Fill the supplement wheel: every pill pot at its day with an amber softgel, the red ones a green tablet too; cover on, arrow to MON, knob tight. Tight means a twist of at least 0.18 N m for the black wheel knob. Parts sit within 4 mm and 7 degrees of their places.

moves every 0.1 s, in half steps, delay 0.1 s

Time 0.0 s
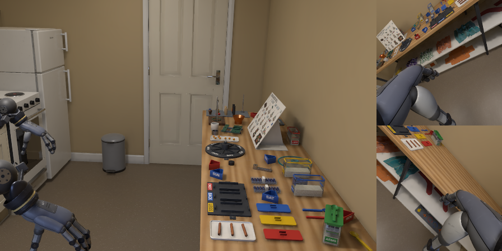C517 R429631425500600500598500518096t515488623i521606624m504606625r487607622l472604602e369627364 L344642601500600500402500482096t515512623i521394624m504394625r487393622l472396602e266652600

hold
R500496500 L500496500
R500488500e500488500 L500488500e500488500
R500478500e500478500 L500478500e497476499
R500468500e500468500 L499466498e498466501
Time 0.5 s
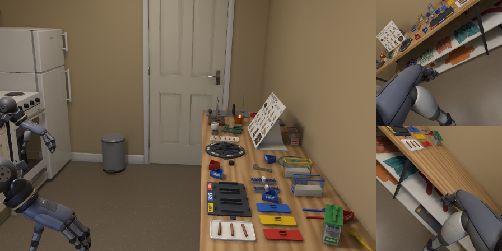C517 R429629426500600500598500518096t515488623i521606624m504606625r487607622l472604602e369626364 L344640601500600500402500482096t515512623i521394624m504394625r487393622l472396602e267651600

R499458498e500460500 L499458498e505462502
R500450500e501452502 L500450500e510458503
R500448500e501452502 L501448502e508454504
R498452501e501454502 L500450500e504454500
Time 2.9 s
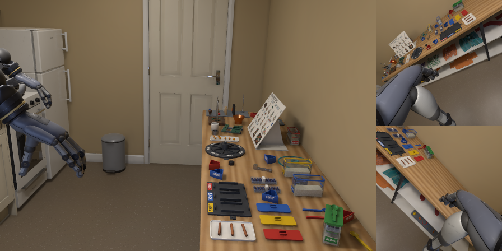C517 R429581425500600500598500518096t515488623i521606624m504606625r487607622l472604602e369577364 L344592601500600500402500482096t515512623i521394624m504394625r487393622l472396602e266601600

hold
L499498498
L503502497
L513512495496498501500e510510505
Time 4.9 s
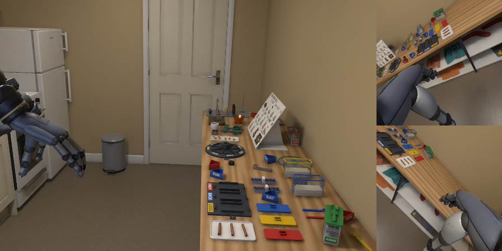C517 R429581425500600500598500518096t515488623i521606624m504606625r487607622l472604602e369577364 L388622536499600499402499482096t515512623i521394624m504394625r487393622l472396602e325605597

Le509494495
hold
hold
hold
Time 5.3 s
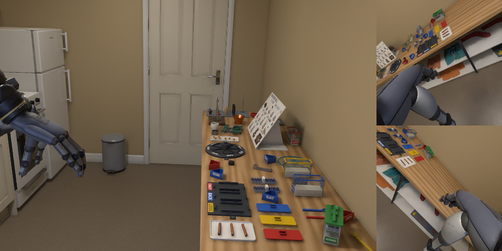C517 R429581426500600500598500518096t515488623i521606624m504606625r487607622l472604602e369576364 L388622533500600500402500481096t515512623i521394624m504394625r487393622l472396602e328603595

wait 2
Li501500500m501500500r500516501l500505502
Li502500500r500543492l502529507
Li502500500m502500500r502562465l506558491
Lr503547448l507558463
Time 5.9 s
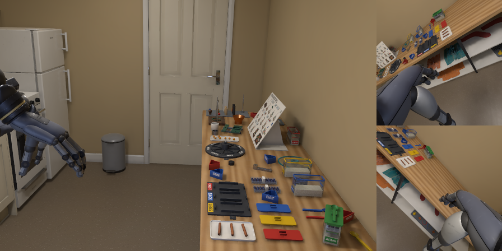C517 R429581425500600500598500518096t515488623i521606624m504606625r487607622l472604602e369577364 L388622533499600500402499481096t515512623i522395624m505394625r487413622l472406606e327603595

Ll505532455
Ll501507470
Ll500499487
Lr500500495
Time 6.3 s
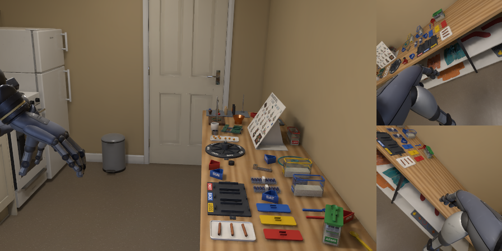C517 R429581425500600500598500518096t515488623i521606624m504606625r487607622l472604602e369577364 L388622533499600500402499481096t515512623i523394624m506394625r490460571l479461565e327603595

hold
R500502506503498501500 Lr500500498l500500499
R499504513507496502500 Lr500500499
R499506520513494501500
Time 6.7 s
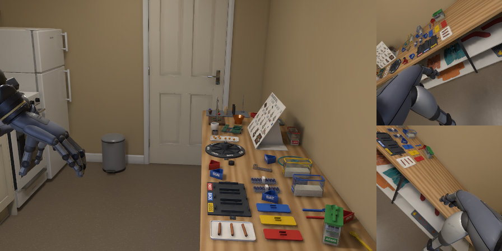C517 R429581426500600501598500519096t515488623i521606624m504606625r487607622l472604602e369577364 L388622533499600500402499481096t515512623i523394624m506394625r490460566l479461560e327603595

R499506526518492502500
R497506533520492503500e500508494
R497508542526490505500e497506493
R492506548532488505500e498512490
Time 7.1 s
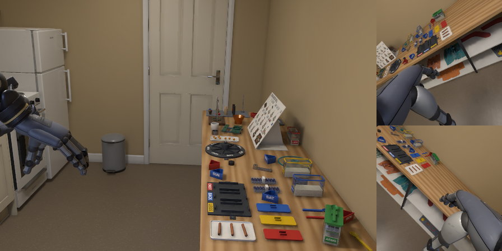C517 R429582432498599513597499524096t515488623i521606624m504606625r487607622l472604602e370579363 L388622533499600500402499481096t515512623i523394624m506394625r490460566l479461560e327603595

R490502553537488507500e498514488
R487496556542488510500e498514488
R485490557547490512500e498516488
R482482556552492514500e497518486
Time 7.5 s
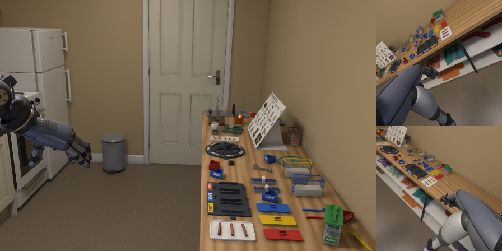C517 R426582445490592538595497532096t515488623i521606624m504606625r487607622l472604602e369581361 L388622533499600500402499481096t515512623i523394624m506394625r490460566l479461560e327603595

R482474554556494519500e496520484
R484464549562496522500e496520484
R489454540565498525500e496522484
R496446529568500528500e496524484
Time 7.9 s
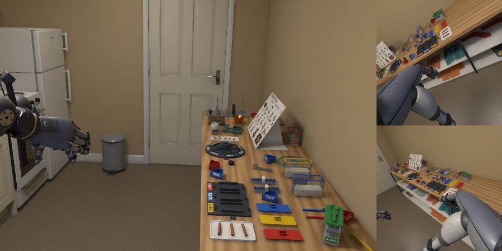C517 R422576458477566571593495535096t515488623i521606624m504606625r487607622l472604602e369585358 L388622534500600500402499481096t515512623i523394624m506394625r490460566l479461560e327603595

R506440515572506533500e494522483
R517436500574510538500e491522482
R527428481578514548500e491522482
R535418463584514565500e489520483
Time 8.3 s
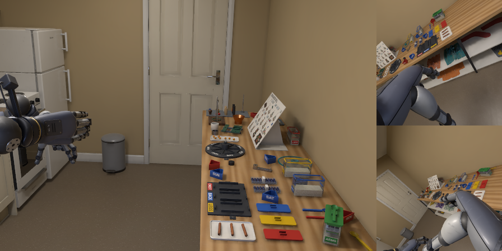C517 R423561462470515594595500531096t515488623i521606624m504606625r487607622l472604602e367590354 L388622533499600500402499481096t515512623i523394624m506394625r490460566l479461560e327603595

R539414445593510583500e487516483
R546424429598504596500e488512485
R556442417597498600500
R565470407598496602500
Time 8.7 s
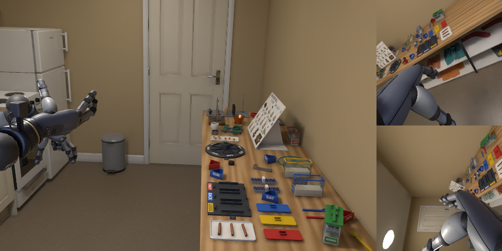C517 R432541451492440580587535535096t515488623i521606624m504606625r487607622l472604602e365593351 L388622533499600500402499481096t515512623i523394624m506394625r490460566l479461560e327603595

R570502403600498601500
R569532406600498601500
R562562410599500599500
R553586418596502596500
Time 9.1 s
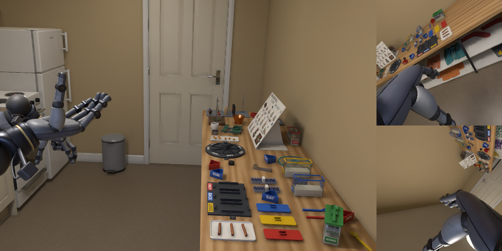C517 R450539428551417521550549571096t515488623i521606624m504606625r487607622l472604602e362595347 L388622533499600500402499481096t515512623i523394624m506394625r490460566l479461560e327603595

R538608430593506595500e484506487
R521620441591510594500e482502487
R504626449589516590500e485506489
R494626451585524584500e488510490
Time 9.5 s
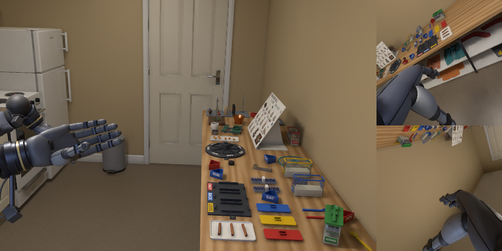C517 R460564410593474475529515594096t515488623i521606624m504606625r487607622l472604602e358598344 L388622533499600500402499481096t515512623i523394624m506394625r490460566l479461560e327603595

R488616451578530576500e490510491
R482604453573534569500e491506493
R477592455566538563500
R471580462560538557500
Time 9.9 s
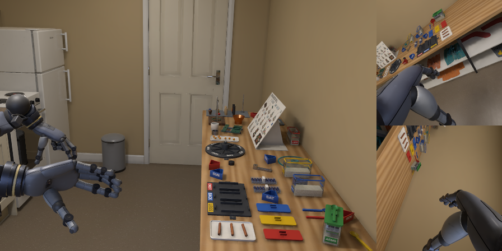C517 R457592399580547463550481584096t515488623i521606624m504606625r487607622l472604602e356600342 L388622533500600500402499481096t515512623i523394624m506394625r490460566l479461560e327603595

R465570470554538552500
R464562477548538548500
R463554482542536544500
R465544486536534540500
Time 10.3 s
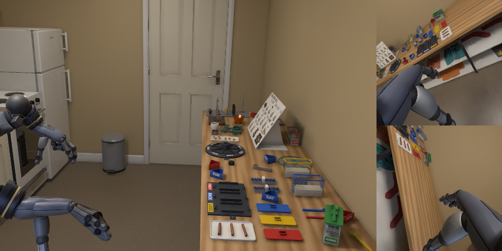C517 R448610393543586474580478556096t515488623i521606624m504606625r487607622l472604602e354602341 L388622533499600500402499481096t515512623i523394624m506394625r490460566l479461560e327603595

R467536487532530533500
R471530490526526529500
R475524490520524525500
R480516493516520520500
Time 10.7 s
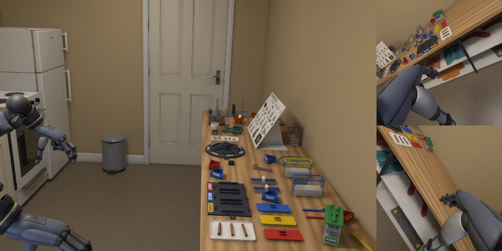C517 R440619390514599490594490532096t515488623i521606624m504606625r487607622l472604602e352603340 L388622533499600500402499481096t515512623i523394624m506394625r490460566l479461560e327603595

R483512496513516517500
R489508498509510512500
R493504498505506507500
R497502499
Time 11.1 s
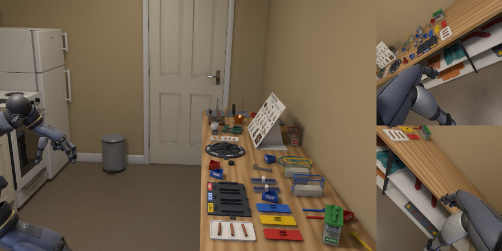C517 R436622390501600499598499519096t515488623i521606624m504606625r487607622l472604602e352603339 L388622533499600500402499481096t515512623i523394624m506394625r490460566l479461560e327603595

hold
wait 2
Ri501500500r500494501l500499501
Ri502500500m501500500r500467498l502482507
Rm502500500r502439474l505451500
